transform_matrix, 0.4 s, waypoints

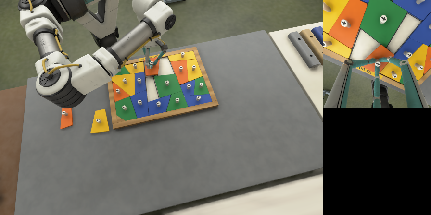R 360 80 40, -1 -4 -100, -38 -92 5, 10, tips 0 -10 198, 11 6 199, -9 5 199. Base. Camera 807 -151 700, -33 19 -92, 58 82 -4
matrix: 0.925 -0.380 -0.013 0.360 -0.380 -0.924 -0.044 0.080 0.005 0.046 -0.999 0.040; gripper: 0.010; thumb: 0.000 -0.010 0.198; index: 0.011 0.006 0.199; middle: -0.009 0.005 0.199
base: 0.000 0.000 0.000

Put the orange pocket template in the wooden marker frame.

matrix: 0.925 -0.379 -0.013 0.361 -0.379 -0.924 -0.049 0.080 0.006 0.050 -0.999 0.032; gripper: 0.000; thumb: 0.000 -0.006 0.197; index: 0.004 0.002 0.196; middle: -0.003 0.002 0.197
